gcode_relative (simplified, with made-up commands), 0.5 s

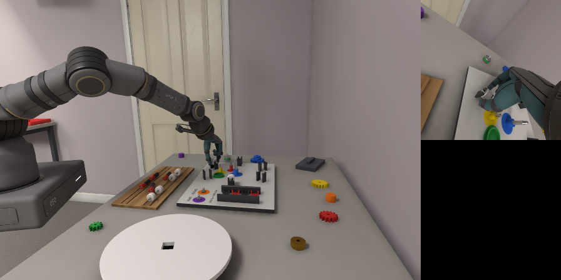R 598 223 43, -1 1 -100, 76 65 -1, 16, tips 13 19 104, 13 60 105, 5 36 61. Base. Camera 502 -658 319, 10 97 -22, 99 -11 -5

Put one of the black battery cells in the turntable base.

G91 G1 X-0.5 Y-0.4 Z34.7 A0.0 B0.0 C0.0 S21.3
M100 (thumb) 0.1 -6.4 0.0
M100 (index) 0.1 6.5 0.1
